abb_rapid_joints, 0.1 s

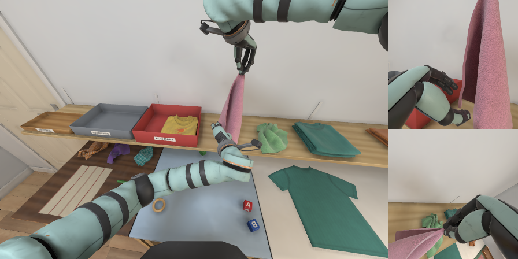R joints 131 39 -106 71 141 -131 152, 530 -158 662, 7 -11 -99, 48 -87 13, 0, tips 12 35 104, 18 41 105, 4 35 103. L joints 55 -3 -59 94 10 -124 162, 480 -122 445, 77 -37 -52, -61 -68 -40, 40, tips 12 -13 104, 18 -65 105, 3 -66 105. Torso joints 412. Base. Head 0 40. Camera 82 -1 793, 76 0 -65, 0 -100 0
T_ROB_R: MoveAbsJ [130.6,39.4,-105.6,70.6,140.7,-130.7,151.9], vmax, fine, tool0;
T_ROB_R: g_MoveTo 0.0;
T_ROB_R: Set_thumb [11.7,35.5,103.7];
T_ROB_R: Set_index [18.0,40.9,105.1];
T_ROB_R: Set_middle [4.1,35.3,102.7];
T_ROB_L: MoveAbsJ [54.6,-3.3,-59.1,94.0,9.7,-123.9,162.2], vmax, fine, tool0;
T_ROB_L: g_MoveTo 40.0;
T_ROB_L: Set_thumb [12.4,-12.9,104.2];
T_ROB_L: Set_index [17.7,-65.4,105.1];
T_ROB_L: Set_middle [3.3,-65.5,105.2];
Set_torso [411.5];
Set_base [0.0,0.0,0.0];
Set_head [0.0,40.1];

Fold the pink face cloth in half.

T_ROB_R: Set_thumb [16.5,59.9,90.1];
T_ROB_R: Set_index [15.4,21.4,94.3];
T_ROB_R: Set_middle [4.2,30.1,99.6];
T_ROB_L: MoveAbsJ [57.2,-2.4,-60.0,91.2,11.8,-122.2,164.2], vmax, fine, tool0;
T_ROB_L: Set_thumb [12.6,-12.9,104.2];
T_ROB_L: Set_middle [3.3,-65.4,105.2];
Set_base [0.2,0.1,0.0];
Set_head [0.1,40.0];
